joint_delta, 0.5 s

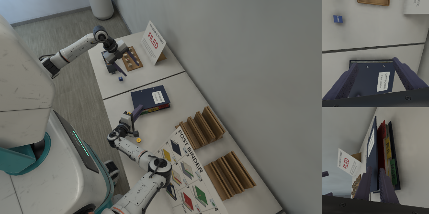R joints 52 -7 -116 82 -23 -75 12, 450 188 58, 86 40 -32, -25 -22 -94, 18. L joints 39 58 -25 91 -107 86 -82, 538 384 177, 32 -23 -92, 93 -9 35, 86. Torso joints 389. Base. Camera 233 -268 887, 33 40 -86, 76 -65 -1

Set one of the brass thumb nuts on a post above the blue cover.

R595609586744714433364499 L443511483634447549812482
